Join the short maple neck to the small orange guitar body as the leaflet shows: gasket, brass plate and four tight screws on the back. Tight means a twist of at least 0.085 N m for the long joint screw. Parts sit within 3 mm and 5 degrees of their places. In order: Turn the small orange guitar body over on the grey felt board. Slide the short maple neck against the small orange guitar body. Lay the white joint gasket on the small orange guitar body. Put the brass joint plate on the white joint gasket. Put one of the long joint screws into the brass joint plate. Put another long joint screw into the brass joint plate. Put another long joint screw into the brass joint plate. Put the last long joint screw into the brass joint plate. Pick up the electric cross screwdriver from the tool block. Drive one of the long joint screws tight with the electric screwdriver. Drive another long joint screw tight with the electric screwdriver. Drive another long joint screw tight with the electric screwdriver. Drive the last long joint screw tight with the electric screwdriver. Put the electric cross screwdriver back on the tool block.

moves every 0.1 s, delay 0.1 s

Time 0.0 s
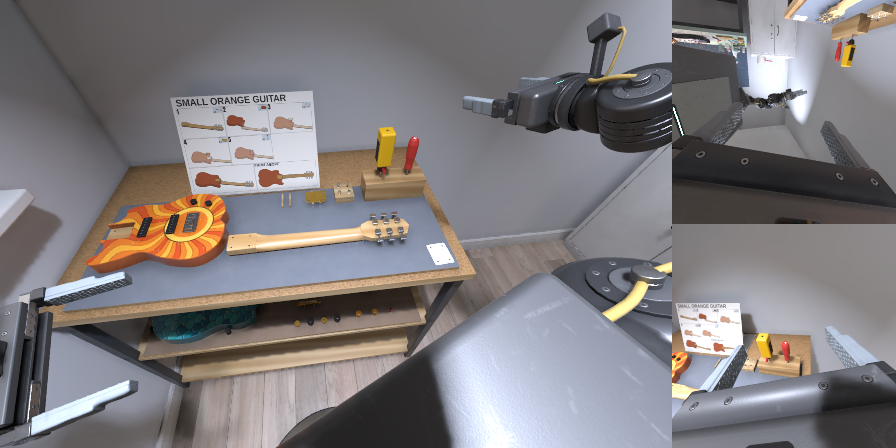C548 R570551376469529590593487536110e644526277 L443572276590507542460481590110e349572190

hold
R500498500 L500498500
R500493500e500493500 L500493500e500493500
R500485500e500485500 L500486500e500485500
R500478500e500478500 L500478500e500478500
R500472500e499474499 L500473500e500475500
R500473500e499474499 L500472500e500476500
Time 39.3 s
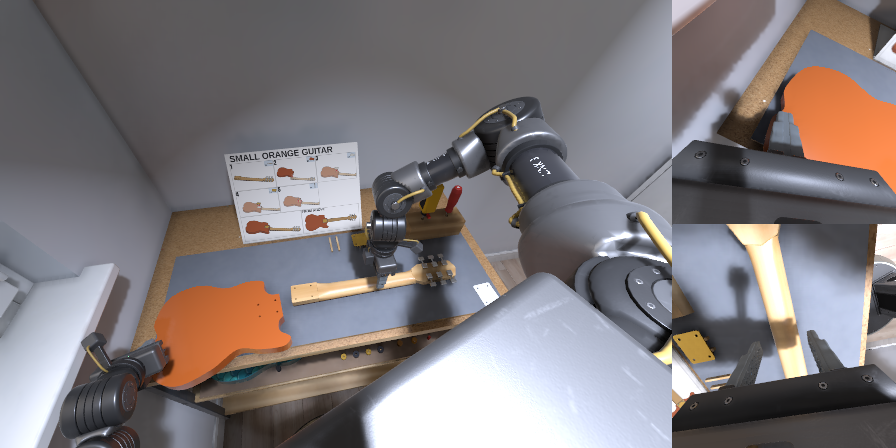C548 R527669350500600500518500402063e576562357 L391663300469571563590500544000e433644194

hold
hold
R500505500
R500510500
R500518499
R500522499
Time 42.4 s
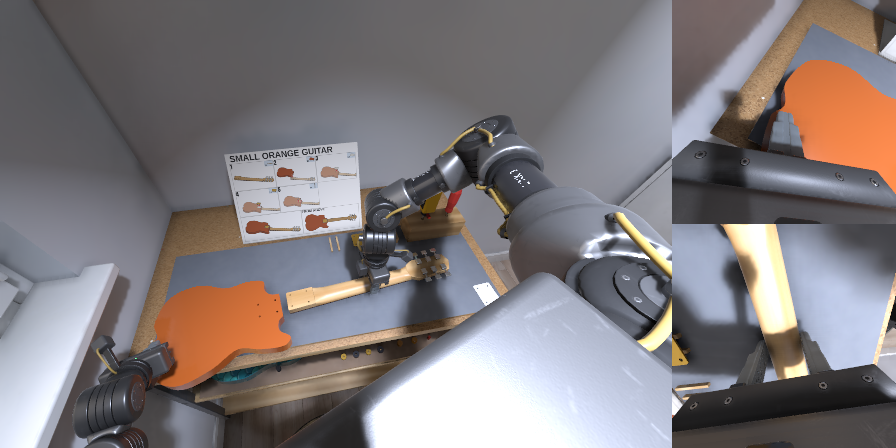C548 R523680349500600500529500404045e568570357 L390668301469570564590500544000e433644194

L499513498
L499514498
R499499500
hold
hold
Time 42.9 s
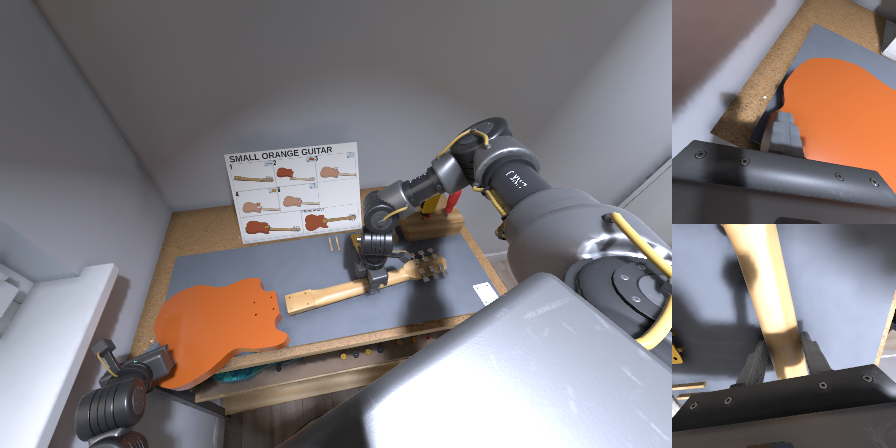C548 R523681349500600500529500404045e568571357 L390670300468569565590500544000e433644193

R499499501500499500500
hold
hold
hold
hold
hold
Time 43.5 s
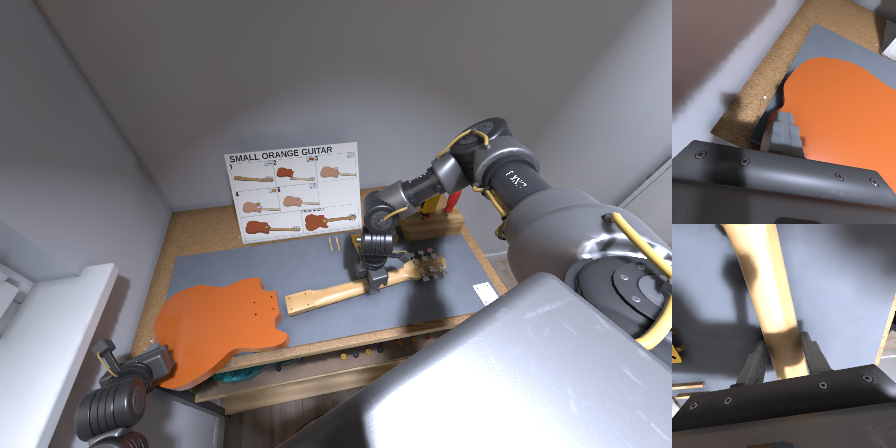C548 R523681349500600500530500405045e568571357 L390670300468569565590500544000e433644193

hold
hold
L501510500
hold
R499499501
L501510500
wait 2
R496498500
R493498499500501500500
R486498497e487499502
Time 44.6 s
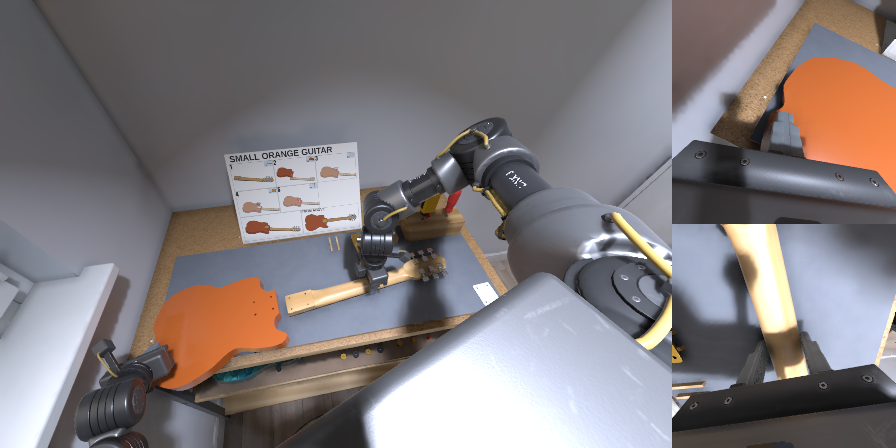C548 R522681349500600500530500405045e567571357 L389670300468569565590500544000e433644193

R480499495e481501502
R475498493e477502502
R474499492e477504501
R474499493e477502501
R475499494e477503500
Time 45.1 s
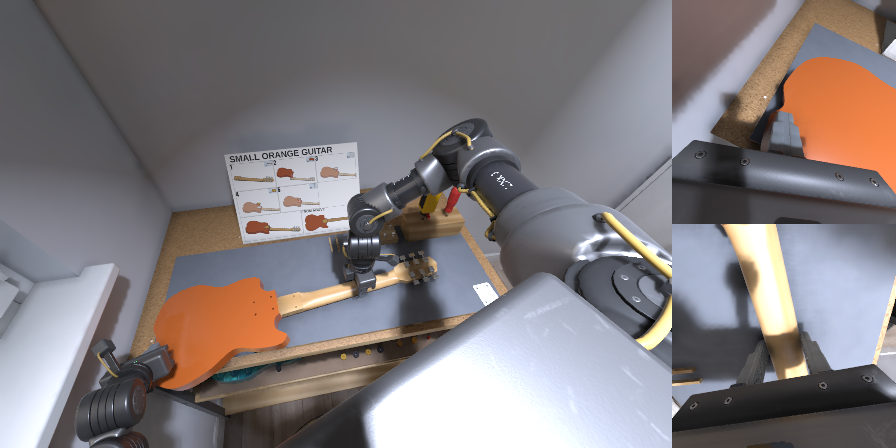C548 R513681346501600500529500404045e559572358 L390670300468569565590500544000e433644193

R478498495e481502500 L501509500
R482499495e485501500
R488499497
R492499498
R496499499500499501500
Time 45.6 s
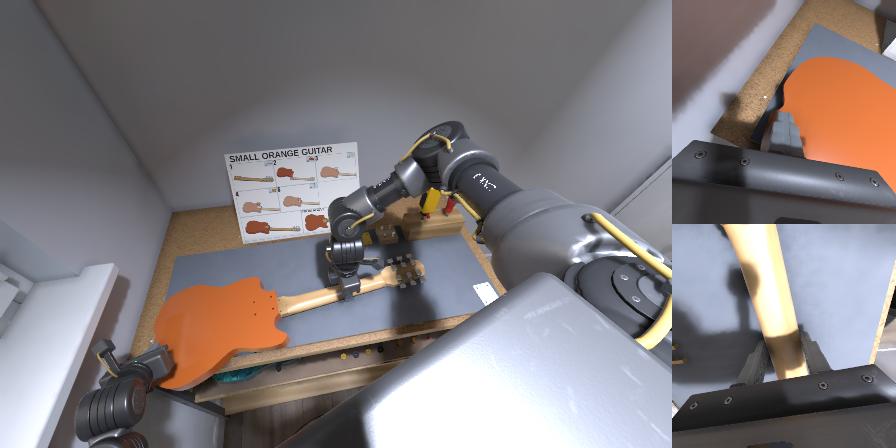C548 R504681343500600500529500404045e549573358 L390670300468569565590500544000e433644193

R498499498500498501500
R500499498499497500500
R499499498499497500500
R499499499 L501508500
R499499499500497500500 L501507500
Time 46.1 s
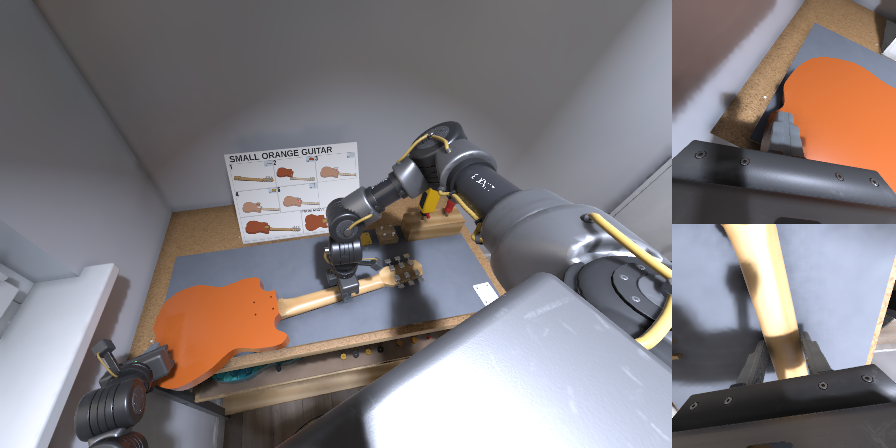C548 R503681342500600500531500405045e549573358 L390670300468569565590500544000e433644193

R500499500500498500500 L502506499
L501506499
R499499500500500500500 L501506499
R499499500500501500500 L501505499
R498499500
R497499501500502500500
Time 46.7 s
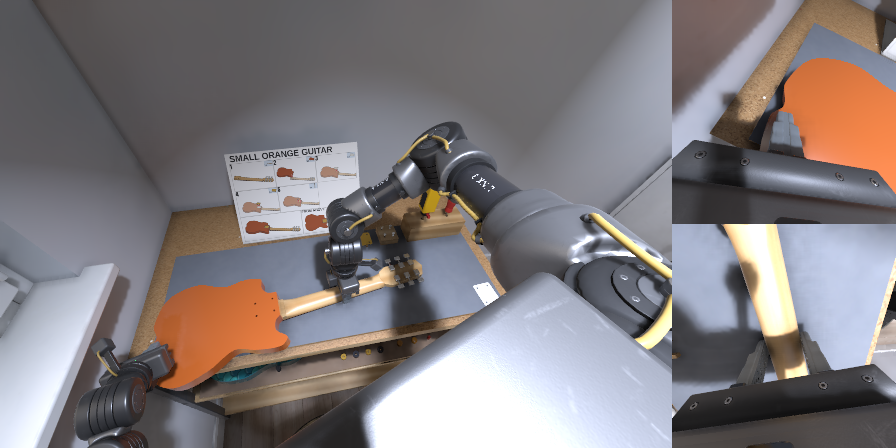C548 R503681342500600500532500405045e549573357 L390669300469570564590500544000e433644193

R495498500
R495498500
R495499500
R495499500 L499508498
hold
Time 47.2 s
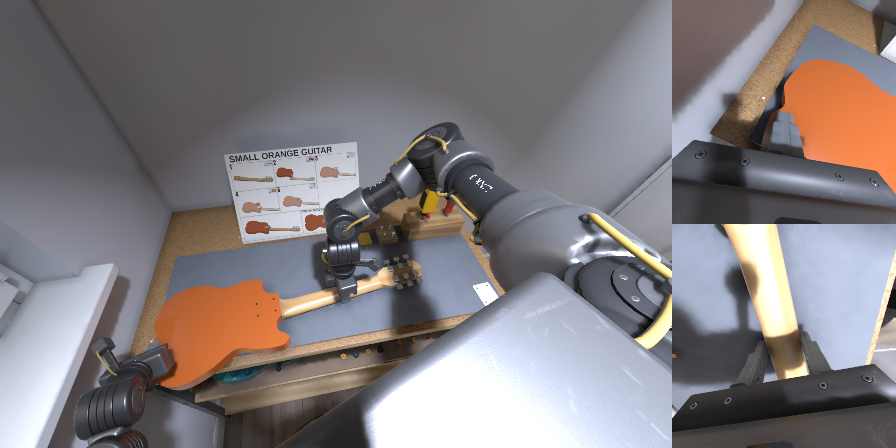C548 R502681342500600500531500405045e547574357 L390669300469570565590500544000e433644193

hold
R499499500500500500500
hold
hold
hold
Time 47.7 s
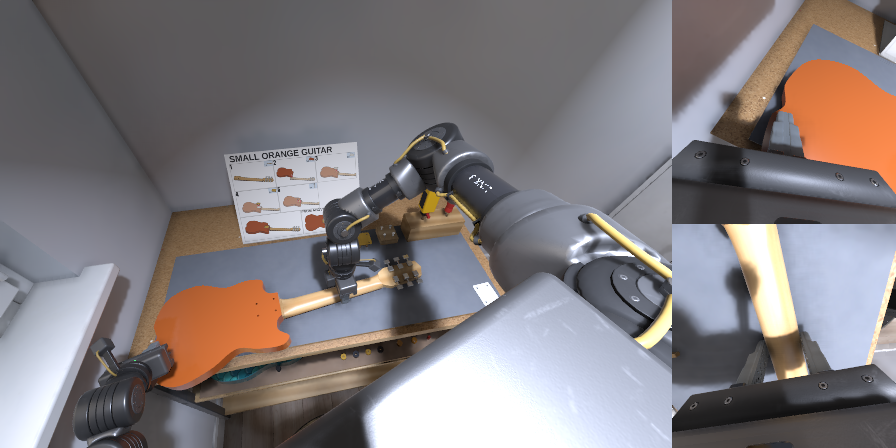C548 R502681342501600500531500405045e547574357 L390669300469570565590500544000e433644193

hold
hold
hold
hold
R499500500500500500533
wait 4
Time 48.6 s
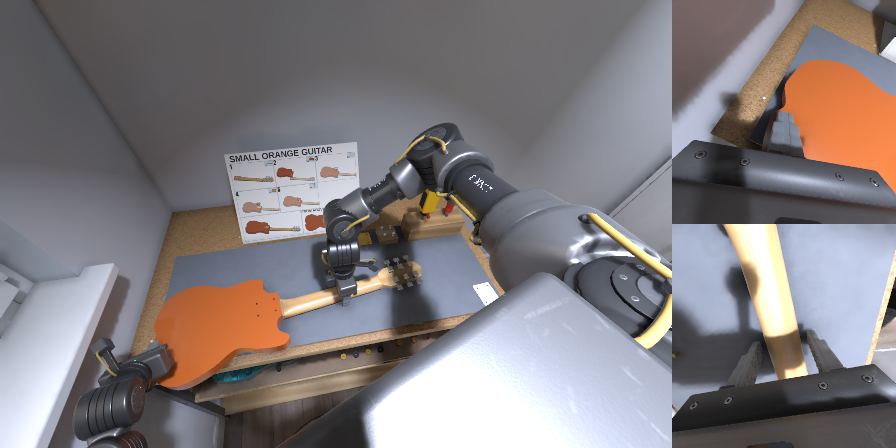C548 R502681342500600500530500405076e547574358 L390669300469570565590500544000e433644193

hold
R499500501
R497497501 L500507499
R496493500500501500500 L500506499
R497488500 L500504500
R501483500500499501500 L501502501
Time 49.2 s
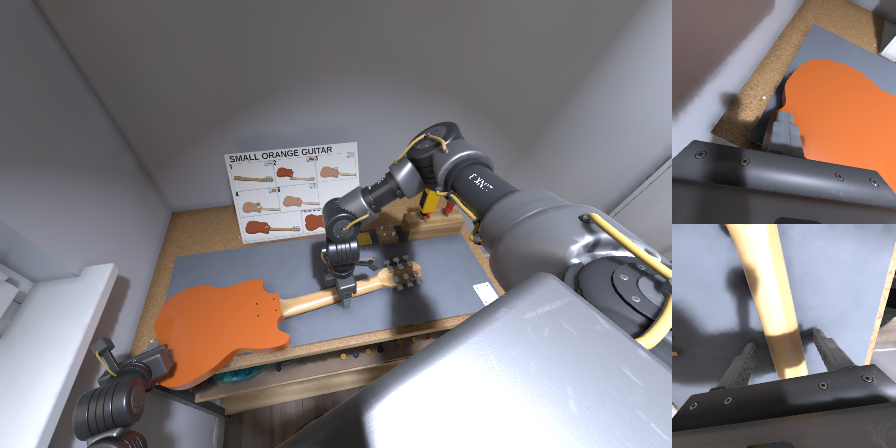C548 R502680341500600500530500405078e547573358 L390669300469570564590500544000e433644193

R509480499501495501500 L501500501
R519480498502490500500 L501497501
R534483496503484500500 L501492501
R548487495504478501500 L501486500
R559490492505473502500 L501479499
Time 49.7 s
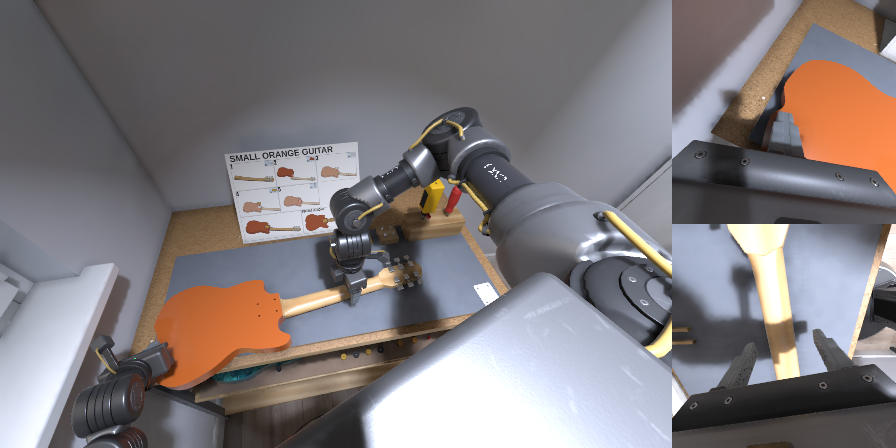C548 R509671341499600503541503409078e556566359 L391667300469571563590500544000e434644194

R563492492506471502500e575497486 L503473498502500501500
R566493492507470502500e584498476 L506469493505500503500
R566494492507471501500e587497467 L510469486509500505500
R566496492507475500500 L515467478513499506500
R565499493508480499500 L518466472516498508500
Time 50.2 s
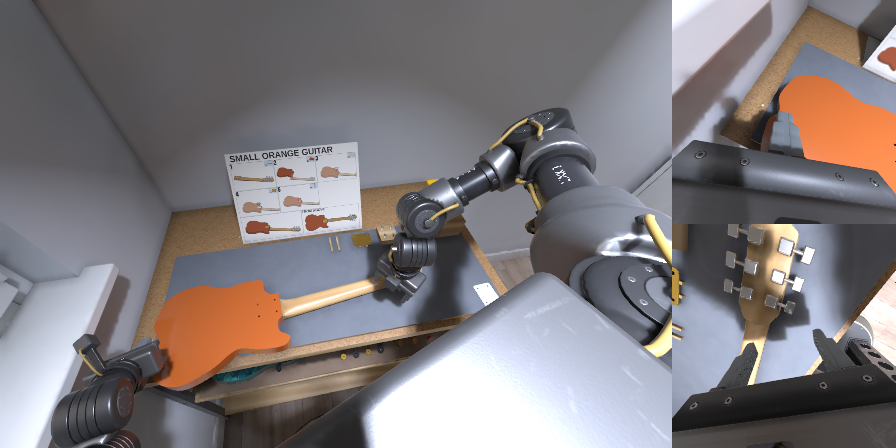C548 R539667337493599511578512438078e592564351 L393655298467566567590500544000e434644191

R566503494509486498500e576496442 L520464469518498509500
R566506496510490497500 L520465469518498509500
R566508497510493497500 L519466470518498509500
R565508498510494497500 L517468473516498508500
R562505499510493496500 L513476479513498507500
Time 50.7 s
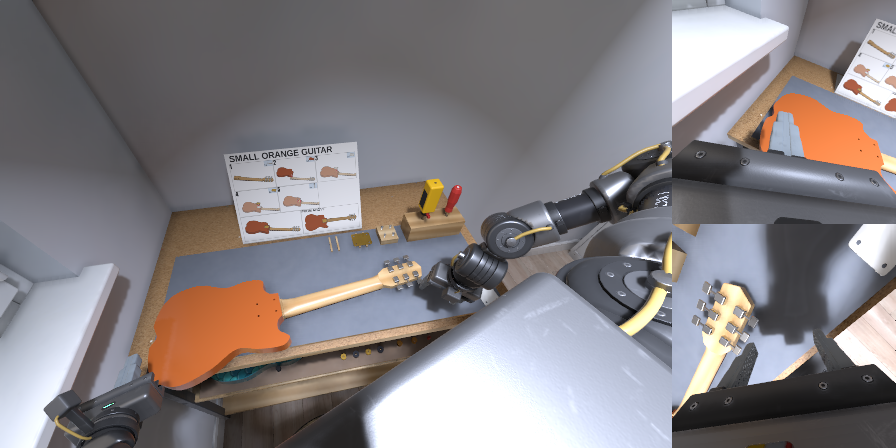C548 R574669335493597525591517462078e631558319 L403636283457537582589500546000e456637167

R558502502511489495500 L509484486509499505500
R550497505511483494500e517480472 L504493494
R544492508511478493500e513480477 L501498498
R536489510511474492500e507480482
R531490512511473491500e507486485
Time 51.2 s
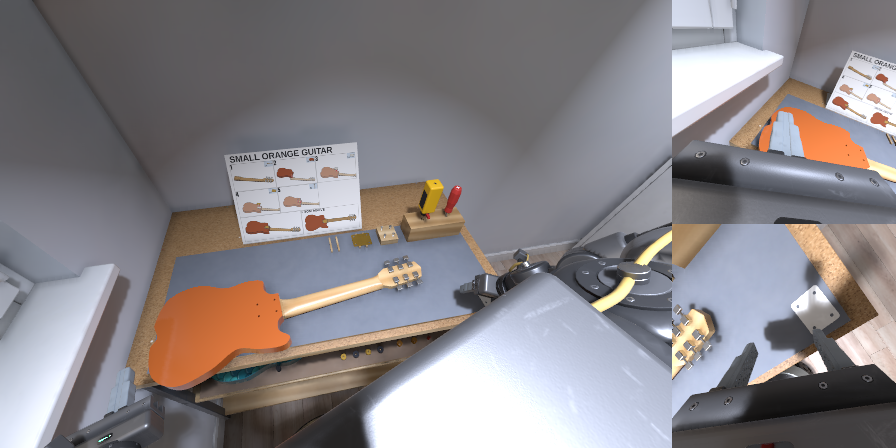C548 R600669337493591540599512489078e640549305 L406631278454526585588500547000e460634161

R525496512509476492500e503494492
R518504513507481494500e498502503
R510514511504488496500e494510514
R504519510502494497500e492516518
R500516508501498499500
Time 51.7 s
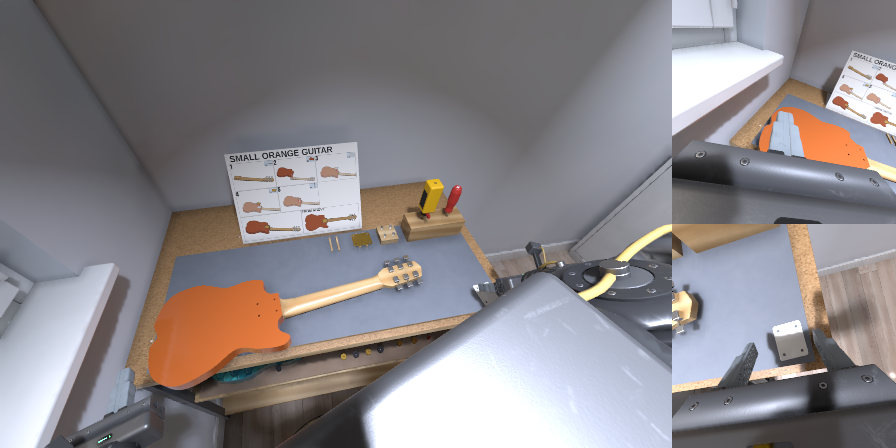C548 R609668343489587548598501521078e639548305 L406630278454526585588500547000e460634161

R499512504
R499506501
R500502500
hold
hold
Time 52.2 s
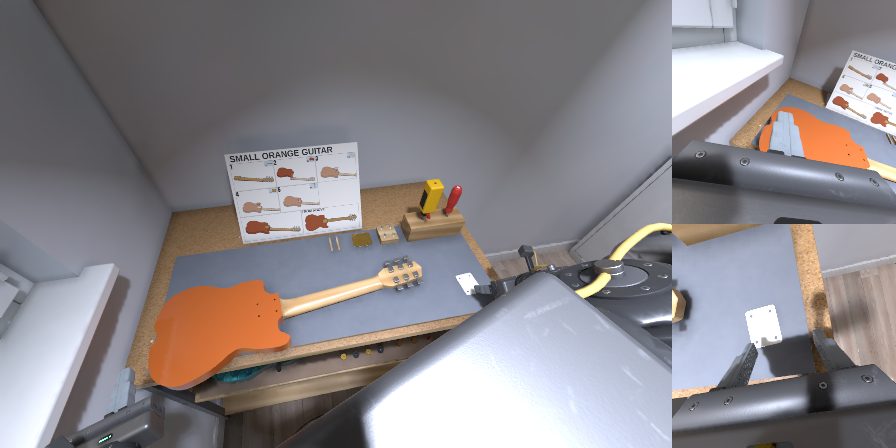C548 R609674345488587548597500523078e637553309 L406631278454526585588500547000e460634161

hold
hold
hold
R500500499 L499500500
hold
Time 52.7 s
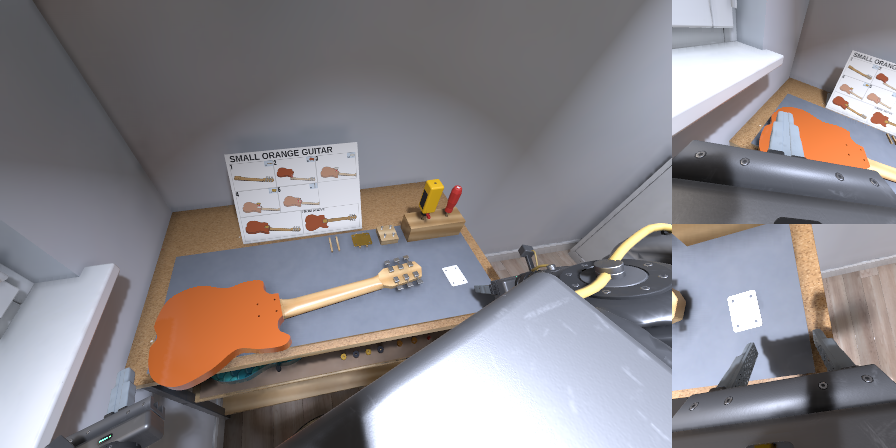C548 R609674345488587548597500523078e637553309 L406631278454526585588500547000e460634161

R500500499
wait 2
R497500502
R493500506
R486499512500499500500
R479499517
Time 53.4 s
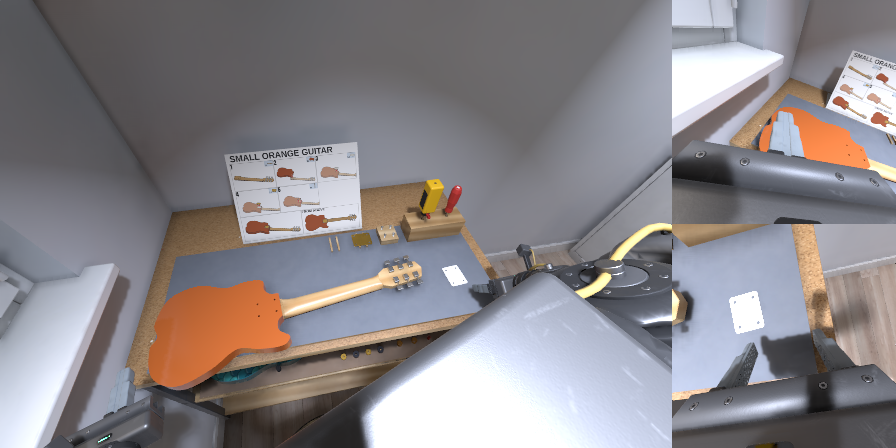C548 R608674346488587548597500523078e637553310 L406631278454526585588500547000e459634161

R473500522500499500500
R469500525500499500500
R471500524
R474500521500499500500
R481499515 L500500500
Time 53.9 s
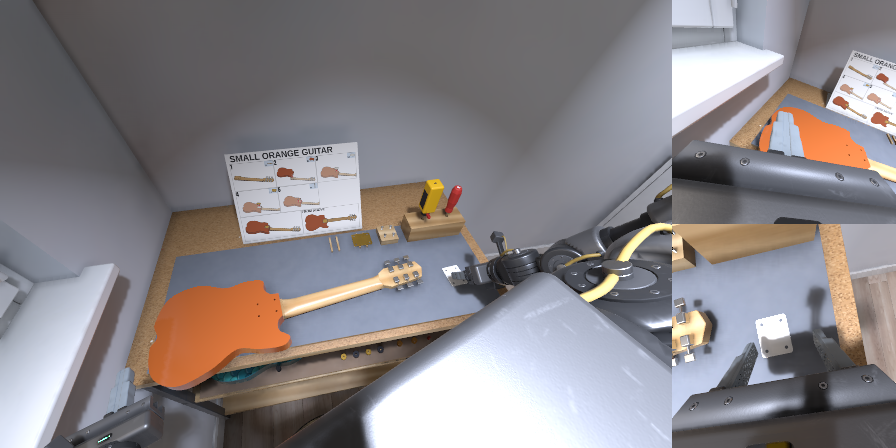C548 R595674356487587548597500524078e635557314 L406631278454526585588500547000e460634161

R488499510
hold
R498500502
L500500500
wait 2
R500503500500499500488
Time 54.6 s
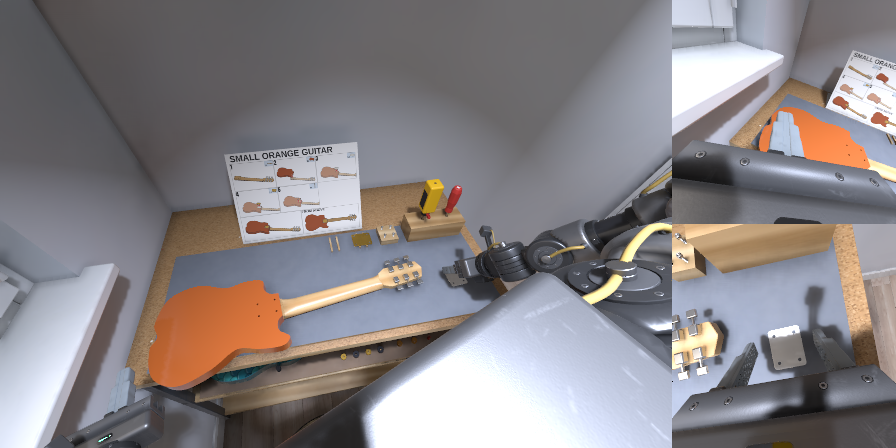C548 R590674360487587548597500525078e633559317 L406631278454526585588500547000e460634161

R499507500
R499512500
R498515500
R499514500
R499511500
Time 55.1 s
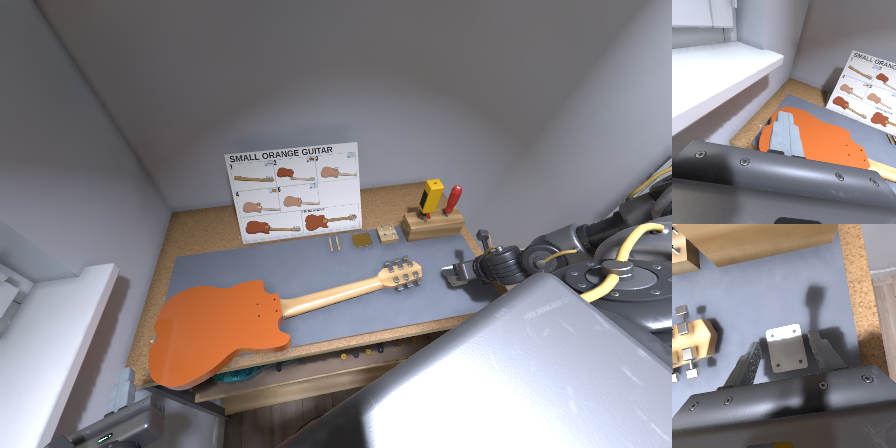C548 R590679360487587548597501526066e630562319 L406631278454526585588500547000e460634161

R500507500
R500505500
hold
hold
R500501499500500500460
R500501499500500500460
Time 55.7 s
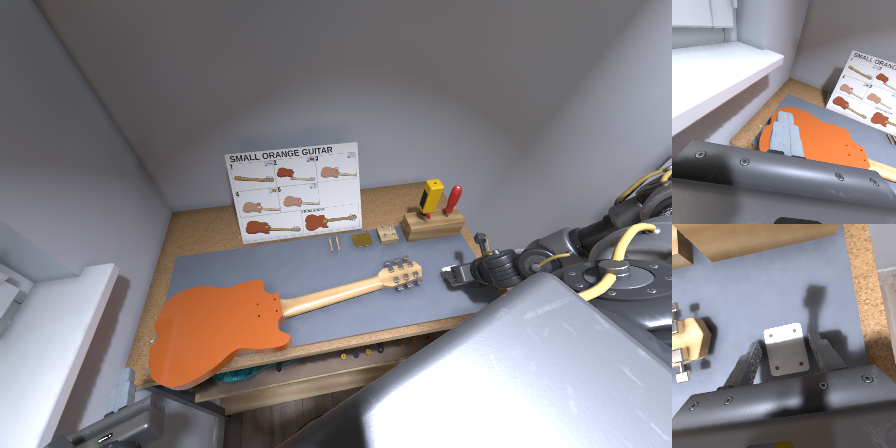C548 R590681360487587548597500526066e629564320 L406631278454526585588500547000e460634161

R500501499500500500460
hold
hold
hold
R499501500500500500460
R499501501500500500490
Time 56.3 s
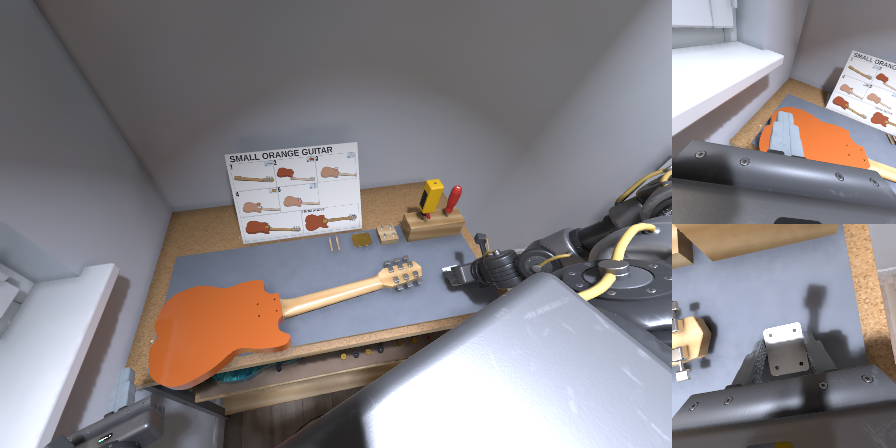C548 R590681360487586548597500526052e629564320 L406631278454526585588500547000e460634161

R499501500500500500490
R500499500500500500490
R499495500
R495488499500499500500
R488480497500498500500
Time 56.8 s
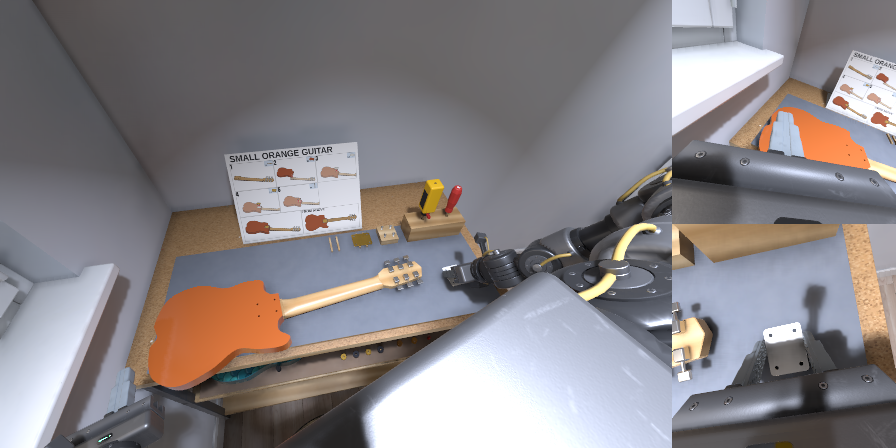C548 R589679360487587548597500526052e630563319 L406631278454526585588500547000e459634161

R478471496500495500500
R467465494500493500500
R455465491500489500500
R447469489499484500500
R441478488499479500500
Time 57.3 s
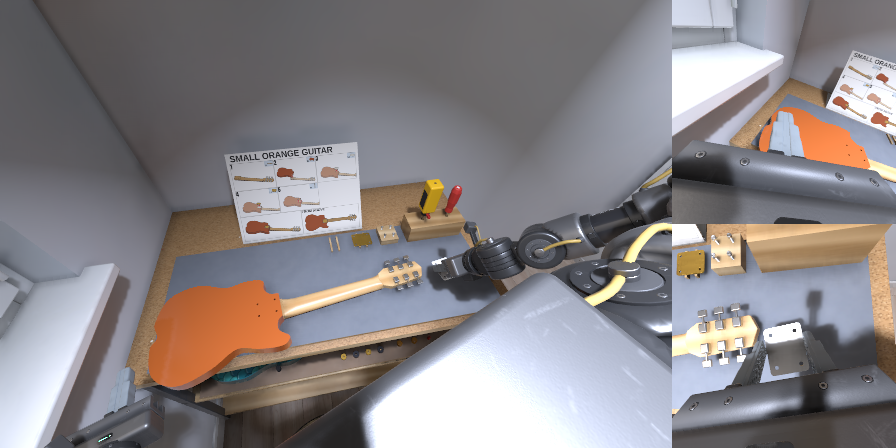C548 R572664356480587546592500540052e632558318 L406631278454526585588500547000e460634161

R437486486500474500500
R434495485500471501500
R433498485500469501500
R432500485500468500500e470519532
R434500484500468500500e465517534
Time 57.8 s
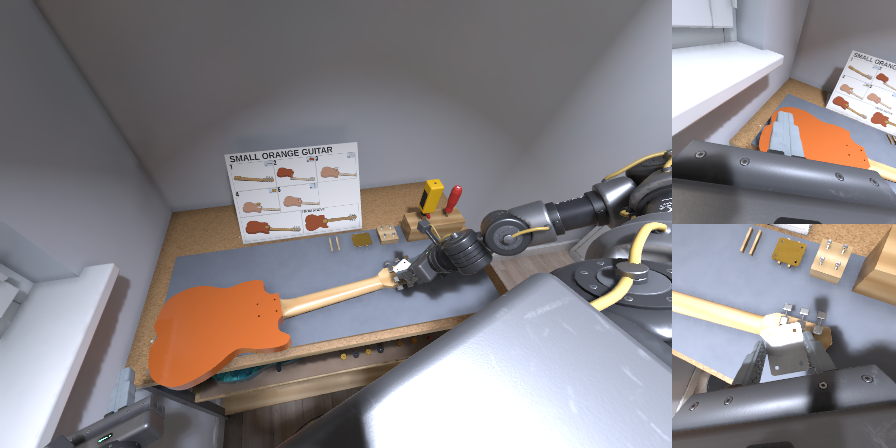C548 R543661350462586533566500575052e626563325 L406631278454526585588500547000e459634161

R434500484500468500500e459515536
R434499483499468500500
R435499482499468500500
R435500482500468500500
R436500483500470500500
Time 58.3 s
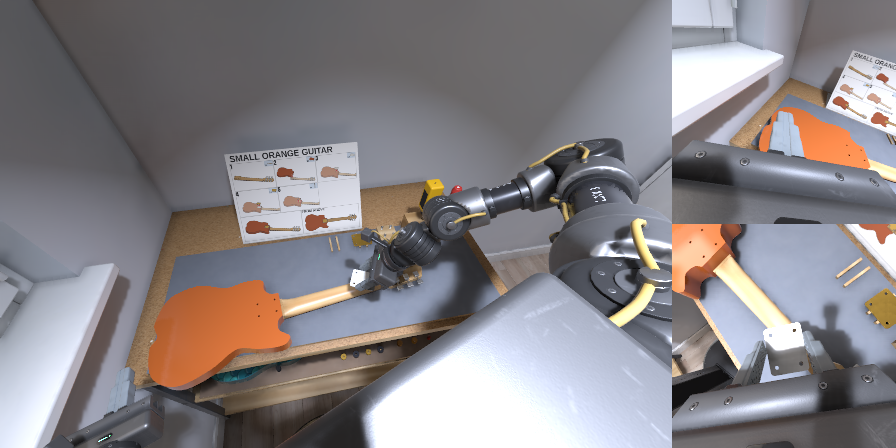C548 R512660341451586509518500598052e605571342 L406630278454526585588500547000e460634161

R440500485500473500500
R445501486500478500500e441505522
R448502487500483500500
R453504489500488500500
R457504490500491500500
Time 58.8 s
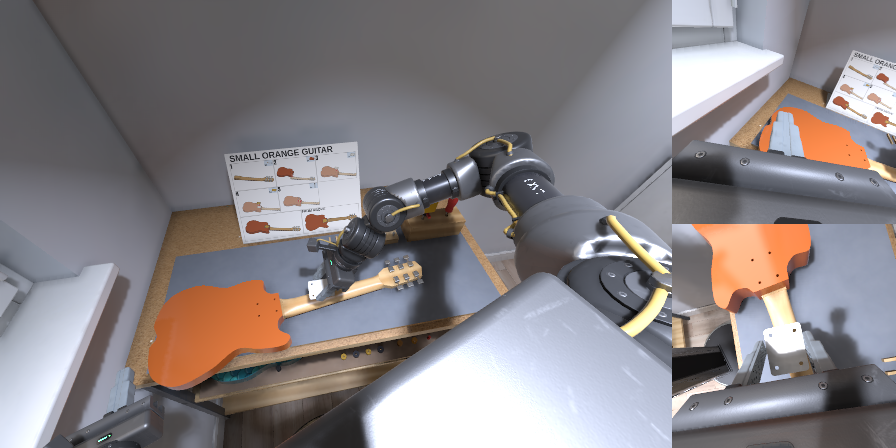C548 R482661333451586488478500597052e572576355 L406630278454526585588500547000e460634161

R462504491500494500500
R467503492500495500500
R476503495
R484502497501498500500
hold
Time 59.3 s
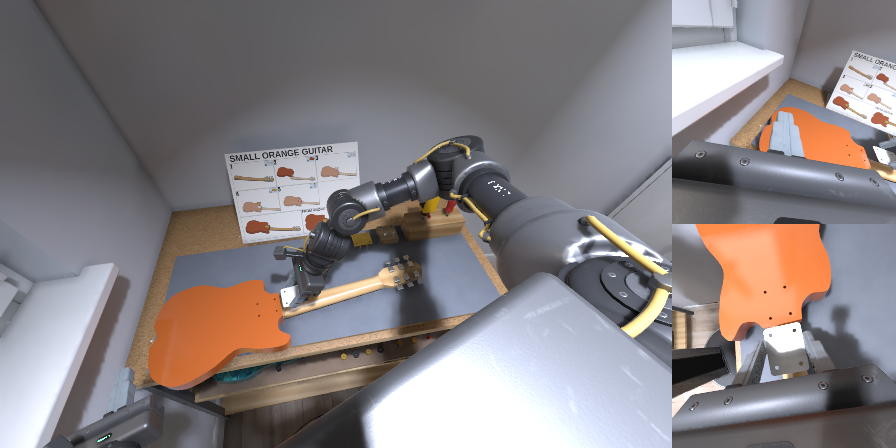C548 R468663330452587485470500595052e558578356 L406630278454526585588500547000e460634161

R498500499500499500500
hold
hold
hold
R496500499
R490501497
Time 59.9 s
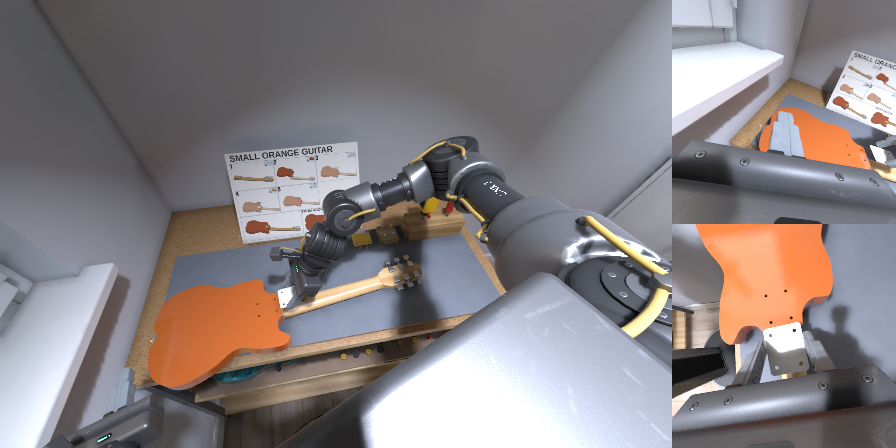C548 R466663330453587484469500595052e555579356 L406630278454526585588500547000e460634161

R482502494
R475503492
R471504490
R471506490
R477507492
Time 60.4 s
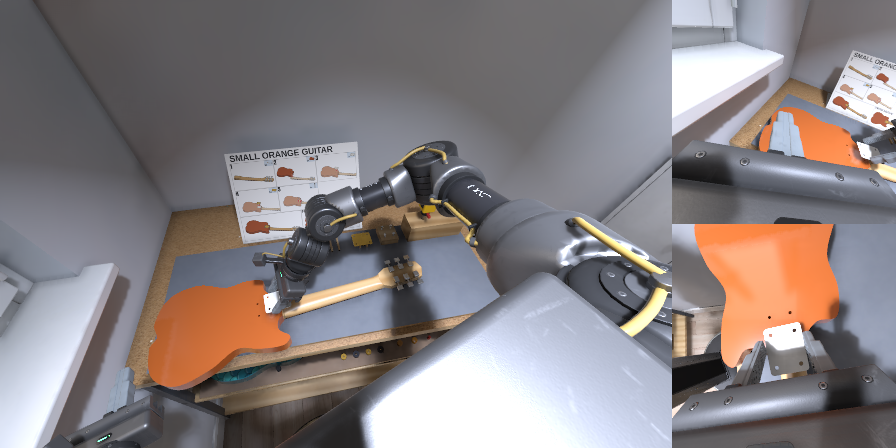C548 R456664326453587484469501595052e546581355 L406630278454526585588500547000e460634161

R484508494501500500500
R491507497
R496507499
R499504500
R500503500
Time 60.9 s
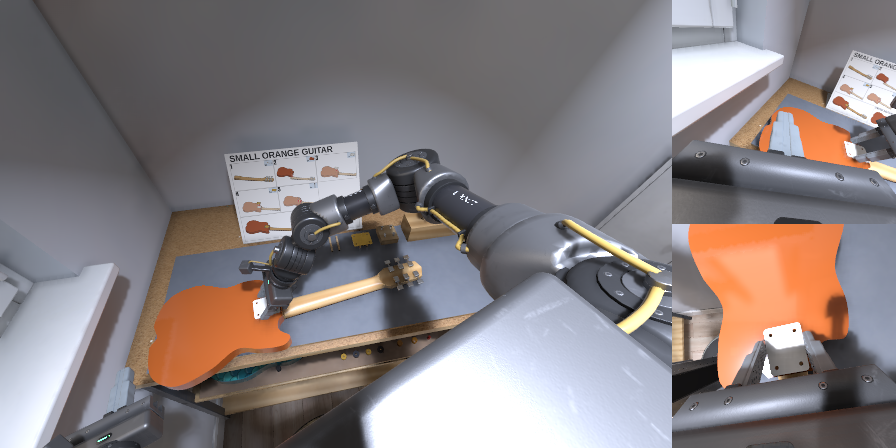C548 R450668324453587485469500595052e538584353 L406630278454526585588500547000e460634161

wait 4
R500501500
hold
R500502499
R500500500
hold
R500500500
hold
hold
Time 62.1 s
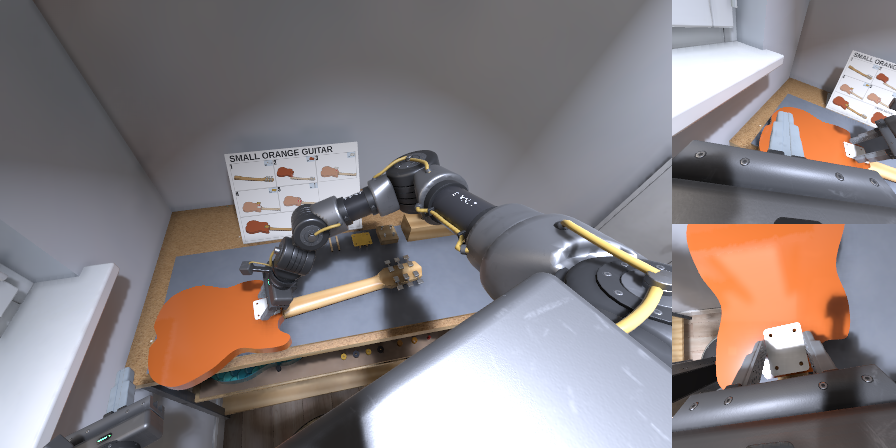C548 R450669324453587485469500595052e538584353 L406630278454526585588500547000e460634161

hold
R500500500500500500526
hold
hold
hold
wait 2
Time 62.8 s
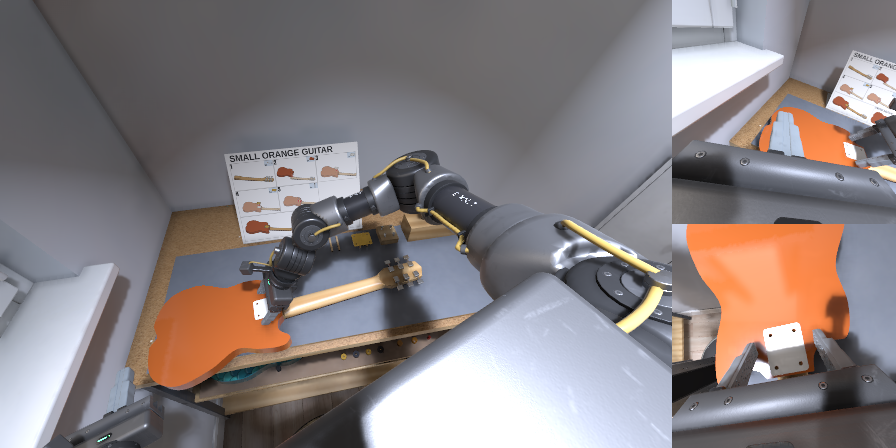C548 R450669325453587485469500595078e538584353 L406630278454526585588500547000e460634161

hold
R500497499
R501494500
R504489504500503500500
R509487509500506499500
R518486518499513499500
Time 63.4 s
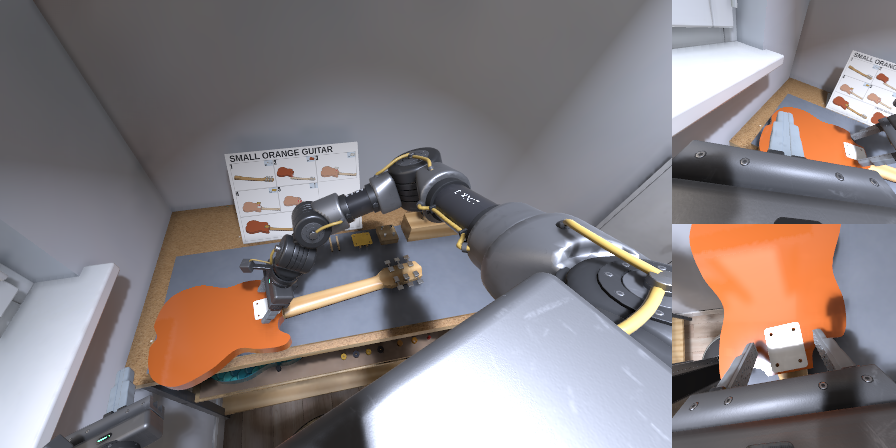C548 R451666325452587486471500596078e539583353 L406630278454526585588500547000e460634161

R526489527499519499500
R537493536499526499500
R543497542499531499500
R547499545499533499500
R547499546499533499500
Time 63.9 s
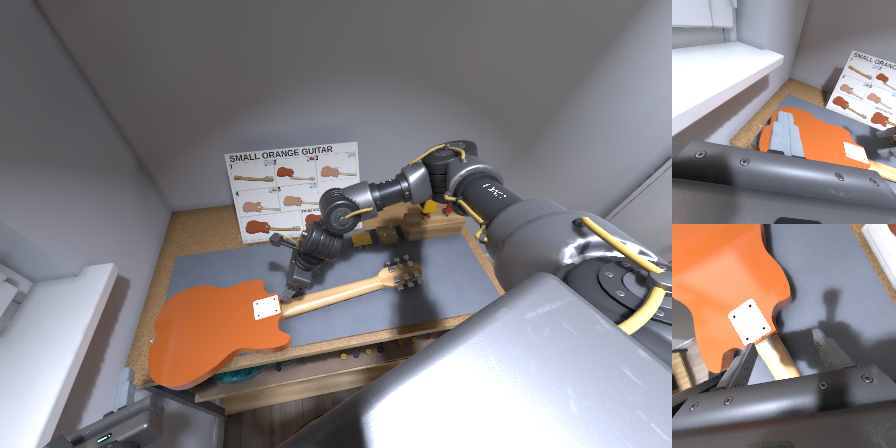C548 R469662343452588506516502599078e559580355 L406630278454526585588500547000e459634161

R549499546499533498500e537491498
R549499546499534498500
R548499545500534498500
R549499545500534498500
R549499544499533498500
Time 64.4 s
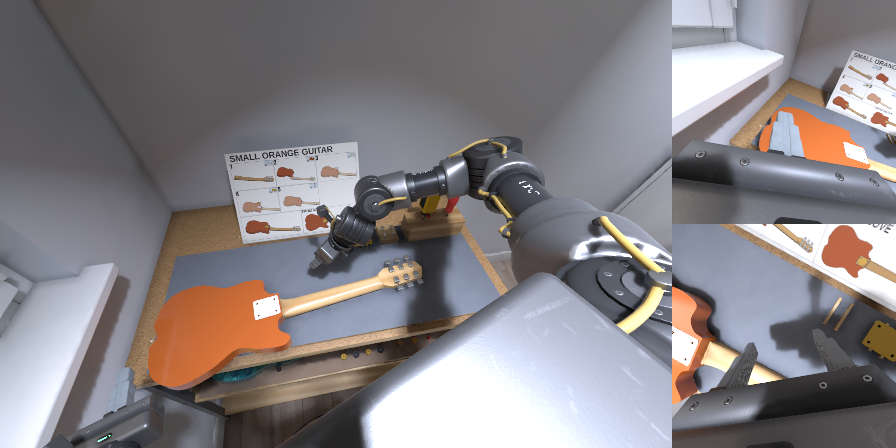C548 R490662364463589527563502578078e573577354 L406630278454526585588500547000e460634161

R550499544499533498500
R549500544499533498500
R546502541500531498500e509494499
R539507536500526498500e504497500
R530513531500520499500e498501500
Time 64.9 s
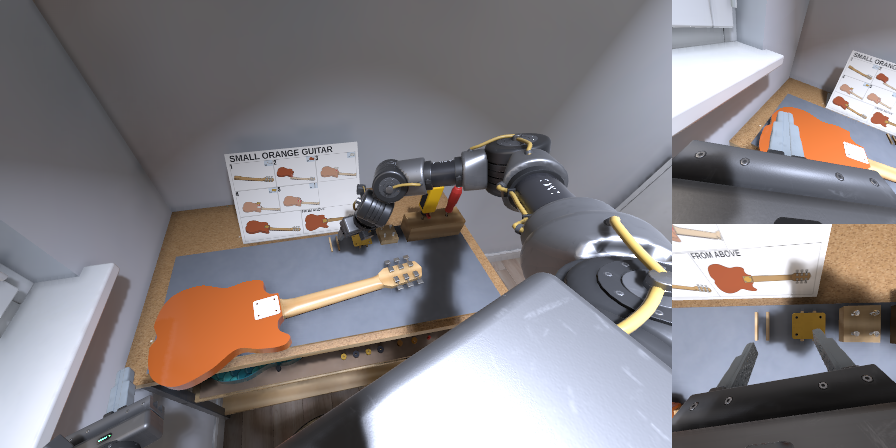C548 R513662385484590540594501534078e582574353 L406630278454526585588500547000e460634161

R518519522500513499500e496508499
R509521515500507499500
R502518508
R500512505
hold
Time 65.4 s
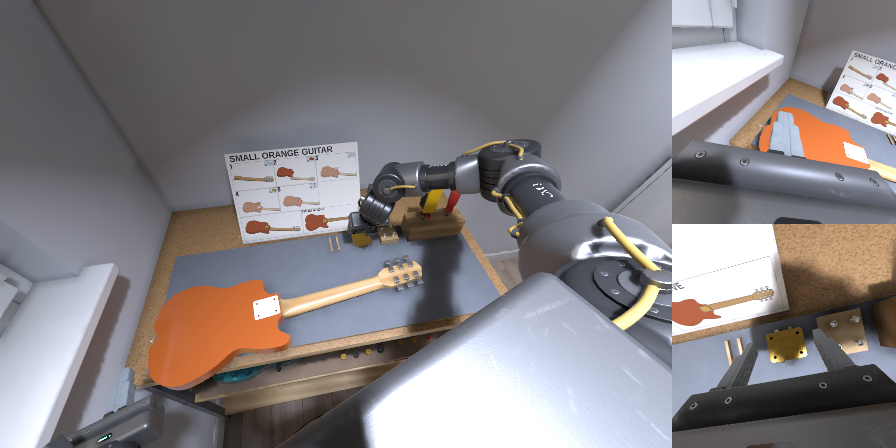C548 R520670393492591541598500519078e580577352 L406630278454526585588500547000e460634161

R500502500
hold
hold
R500501500
R499503500
R499507500
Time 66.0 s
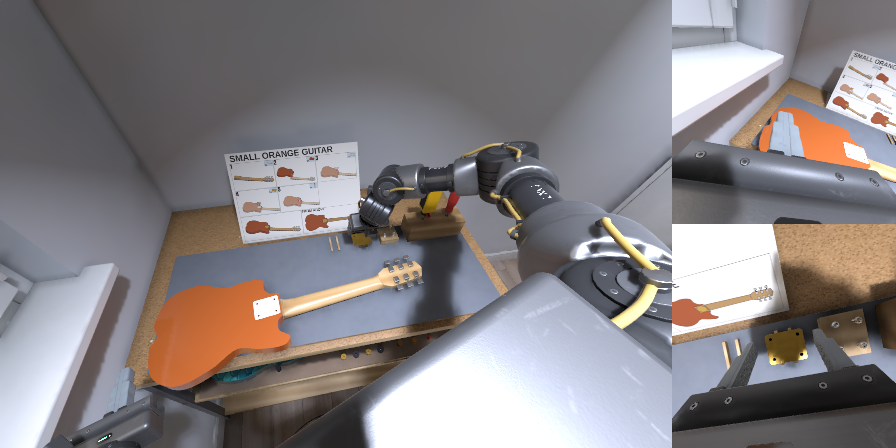C548 R520672394492591542598500519078e580578352 L406630278454526585588500547000e460634161

R498512499
R498515499
R499514500
R500511500
R500507500
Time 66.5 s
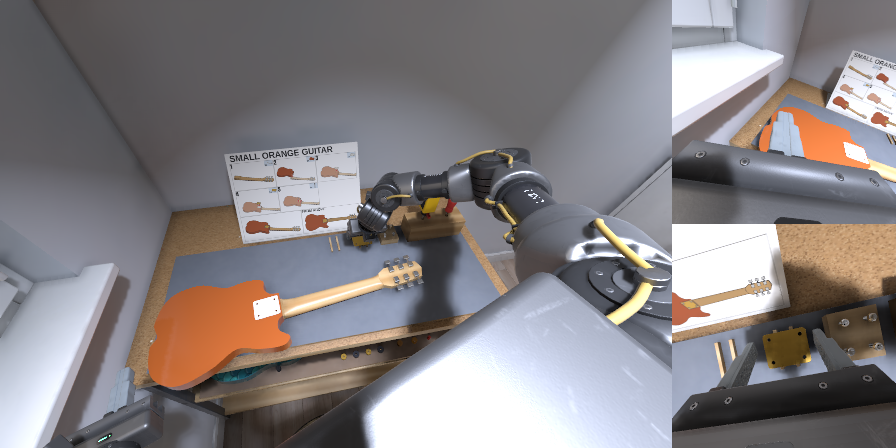C548 R519678394492591541598500519078e578581352 L406630278454526585588500547000e460634161

R500505500
hold
hold
hold
R500500499500500500460
R500500499500500500460
